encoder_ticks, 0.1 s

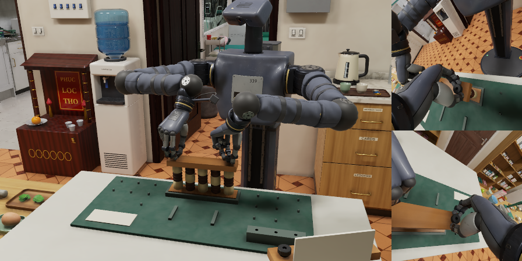R joints 91 33 -85 113 56 -95 88, 533 -94 153, -1 0 -100, 98 -19 -1, 21, tips 14 29 124, 24 66 125, 6 64 125, -10 42 57, -22 41 52. L joints 84 29 -74 81 118 -92 -73, 500 71 153, 0 1 -100, 62 79 1, 20, tips 15 -29 124, 24 -63 124, 7 -64 125, -10 -42 56, -22 -41 51. Torso joints 674. Base. Camera 1493 432 630, -85 -40 -35, -43 90 -2
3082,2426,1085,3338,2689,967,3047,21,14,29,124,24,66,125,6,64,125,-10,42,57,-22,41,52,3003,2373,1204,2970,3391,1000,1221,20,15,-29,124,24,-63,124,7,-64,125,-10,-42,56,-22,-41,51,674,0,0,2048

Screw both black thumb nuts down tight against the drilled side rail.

3060,2515,1109,3355,2737,1173,2727,24,13,26,124,24,68,125,7,67,125,-10,42,57,-22,41,51,2994,2469,1200,3110,3317,1189,1517,23,16,-27,124,24,-66,124,7,-67,125,-9,-41,57,-22,-41,51,674,0,0,2048
